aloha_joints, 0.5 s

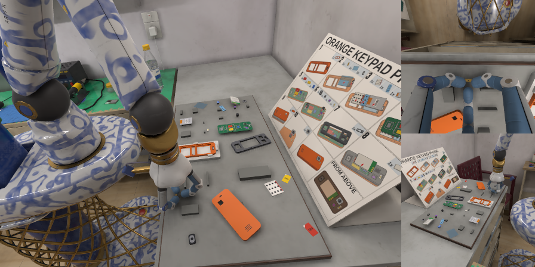R joints 20 25 -19 132 19 26 -106, 328 -203 18, 0 0 -100, 63 78 0, 12, tips 0 -14 132, 12 8 133, -11 7 131. Torso joints 455. Base. Camera 373 -513 453, 8 77 -63, 97 -21 -12
[0.350, 0.435, -0.335, 2.298, 0.329, 0.452, -1.843, 0.08, 0.000, -0.014, 0.132, 0.012, 0.008, 0.133, -0.011, 0.007, 0.131, 0.455, 0.000, 0.000, 0.000]

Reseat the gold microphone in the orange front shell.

[0.340, 0.416, -0.347, 2.299, 0.315, 0.470, -1.831, 0.07, 0.000, -0.013, 0.131, 0.011, 0.006, 0.131, -0.011, 0.007, 0.131, 0.455, 0.000, 0.000, 0.000]
